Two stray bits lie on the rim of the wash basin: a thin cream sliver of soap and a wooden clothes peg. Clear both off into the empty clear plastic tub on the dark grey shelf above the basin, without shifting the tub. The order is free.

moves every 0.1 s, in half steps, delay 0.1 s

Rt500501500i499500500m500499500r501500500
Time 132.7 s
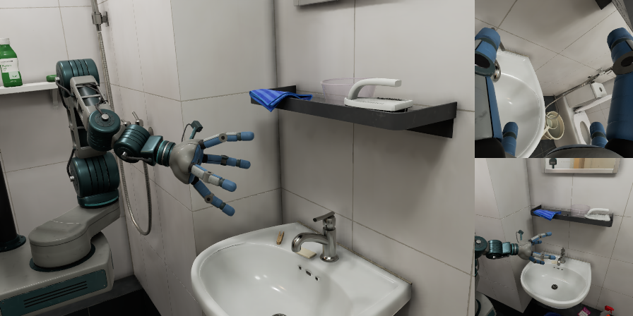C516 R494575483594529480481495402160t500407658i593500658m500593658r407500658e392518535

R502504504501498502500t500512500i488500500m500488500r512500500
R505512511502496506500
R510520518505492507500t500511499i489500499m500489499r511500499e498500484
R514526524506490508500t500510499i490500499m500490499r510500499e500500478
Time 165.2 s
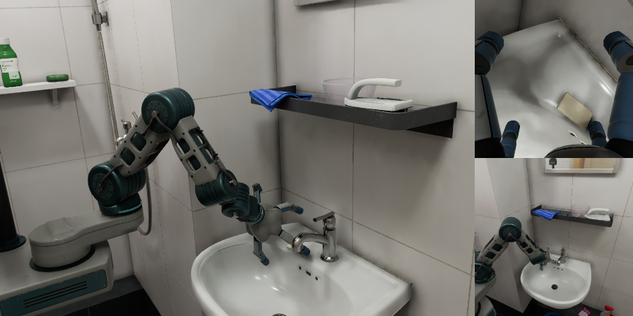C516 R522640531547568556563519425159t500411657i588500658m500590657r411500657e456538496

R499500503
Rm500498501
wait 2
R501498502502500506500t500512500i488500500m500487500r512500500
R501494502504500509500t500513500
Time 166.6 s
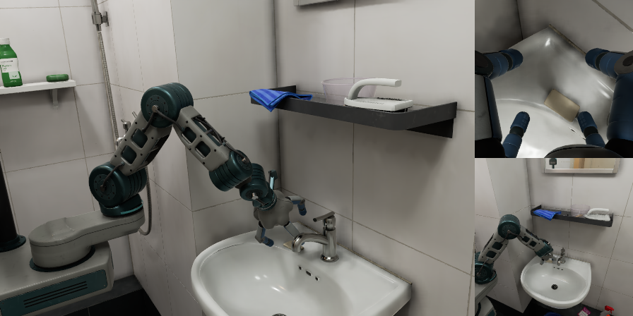C516 R526632530536574557550536421106t500437658i563500658m500562658r437500658e455535498

R518498501503524512500t500505500i491500500m500491500r509500500
R519500499502526510500t500502500i498500500m500497500r502500500
R520500500503528507500t500508499i490500499m500490499r510500499
R519502499505528507500t500499500i501500500m500503500r499500500
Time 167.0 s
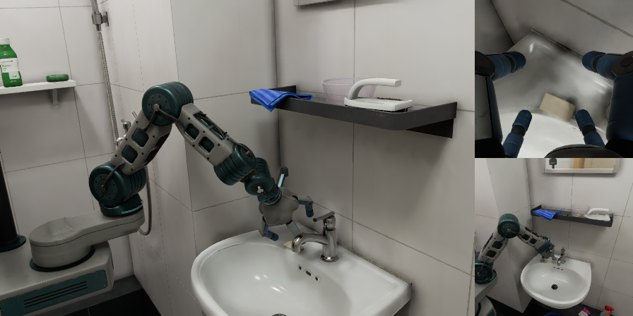C516 R530631530538577552533541415096t500442658i558500658m500557658r442500658e455534501

R518504497504528505500
R516502496503526503500i504500500r496500500
R512502497503522501500t500498500
R508502494502518499500
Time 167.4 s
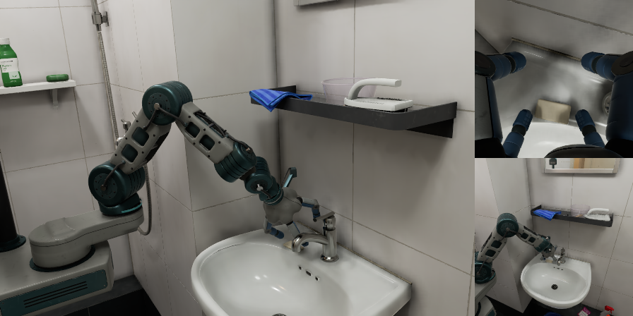C516 R534632530544577547516545412097t500442657i558500658m500558658r442500658e455534504

R505502496502512499500
hold
hold
hold
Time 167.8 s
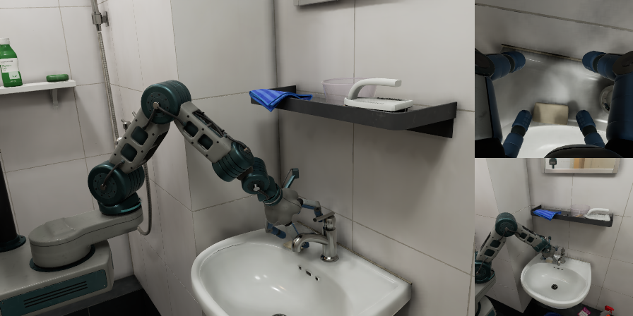C516 R535632529549576543506547412100t500441657i559500658m500559658r441500658e454534505

R499504503498500501500
R498506505498502501500
R496508506
R495508504498502501500
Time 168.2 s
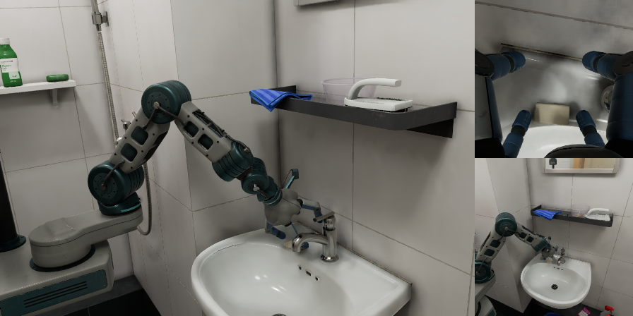C516 R535633529549576542505546411100t500441657i559500658m500559658r441500658e454534506

R497510503498502501500
R500510504
R501510502
R500510500
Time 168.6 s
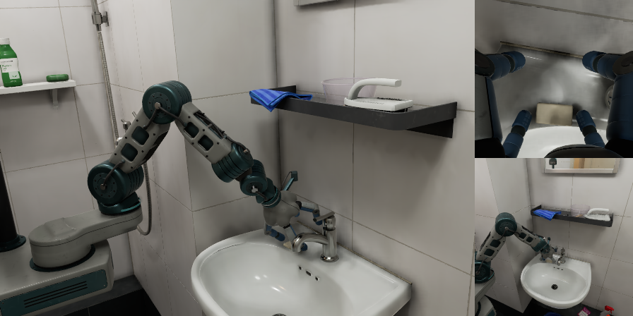C516 R535635530549577541504545411100t500441657i559500658m500559658r441500658e454534507

R500510500
R500510500
R500510500
R500500500r499500500
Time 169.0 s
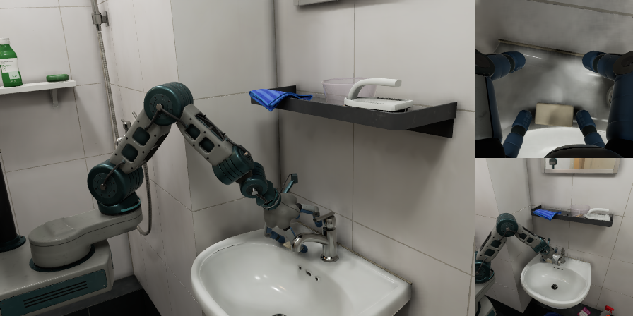C516 R535637530549577541504545411099t500441657i559500658m500559657r441500657e455535506

hold
hold
hold
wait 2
R499502498t500512500i488500500m500488500r512500500
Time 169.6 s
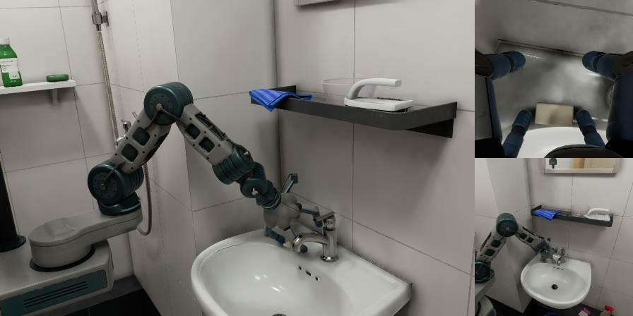C516 R534637530549577541504545411099t500441657i559500658m500559658r441500657e455535506

R497504499
R497506499t500512500i488500500m500488500r512500500
R497506499t500512500i488500500m500488500r512500500
R497506499t500512500i488500500m500487500r512500500
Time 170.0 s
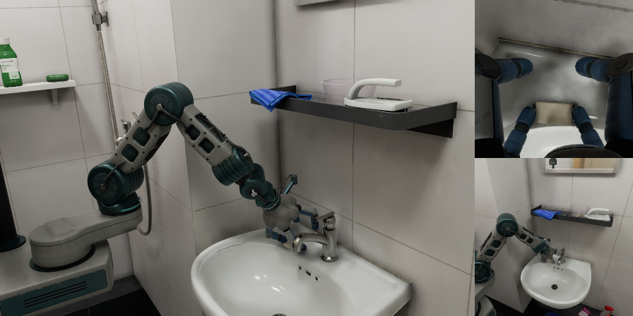C516 R534637530549577541504545411077t500453658i548500658m500549658r451500658e455535506

R497506499t500505500i489500500m500487500r512500500
R499506498t500505500i494500500m500493499r512500499
R499508498i497500500m500491499r508500499
R497510499m500495499r502500499
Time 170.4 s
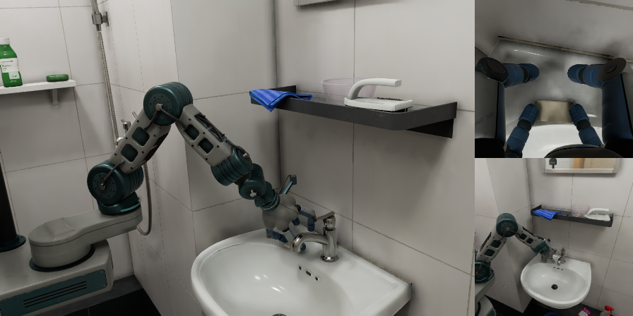C516 R534637529549577541504545411063t500463658i537500658m500544659r456500659e455535506

R497512497t500502499i495500499m500491498r508500498
Rt500505498i490500497m500485496r514500496
R497512497t500508497i485500495m500480494r520500495
R494514496i487500495m500479494r520500494
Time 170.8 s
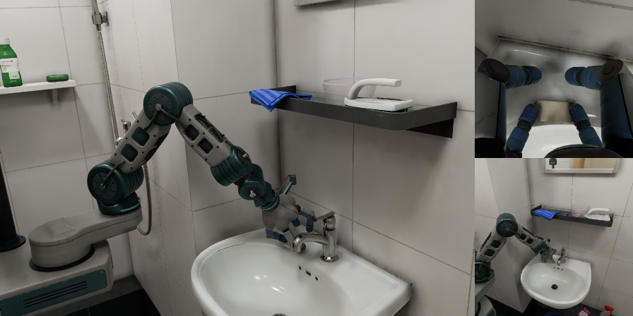C516 R534637529549577541504545411058t500467656i530500656m500544658r456500658e455535506

Ri492500497
hold
Rt500492503i514500505m500490499r509500499
Rt500492503i515500505m500489499r510500499
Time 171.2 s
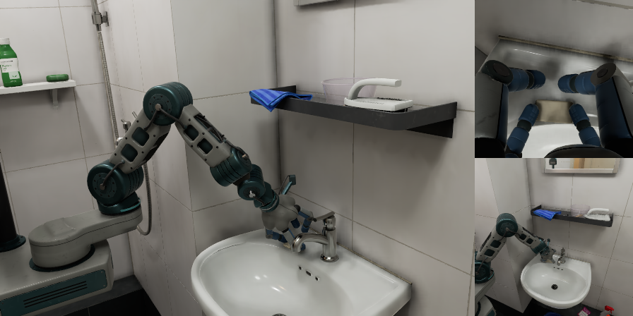C516 R533637529550576541504545411053t500472655i521500653m500544658r456500658e455535506

Rm500487498r512500499
R496510495m500485497r514500498
R496502495m500484497r515500498
R494492496m500482496r517500497
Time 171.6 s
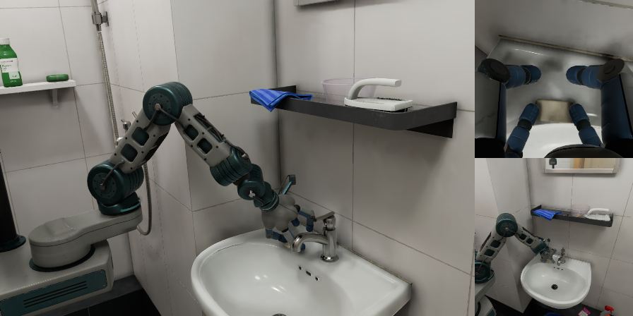C516 R533637529549577541504545411061t500465657i535500657m500544659r457500659e455535506

R491480495m500480496r518500496
R490464496m500479495r520500495
R489458494m500478494r521500494
R494472496m500476493r523500493
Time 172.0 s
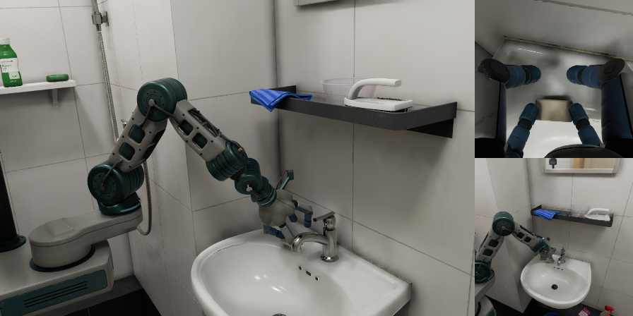C516 R531632528549577541504545411060t500464657i535500657m500544660r456500660e452532506

Rm500475492r524500492
Rm500473491r526500491
Rm500472491r527500491
Rm500470490r529500490
R500494500m500469489r530500489
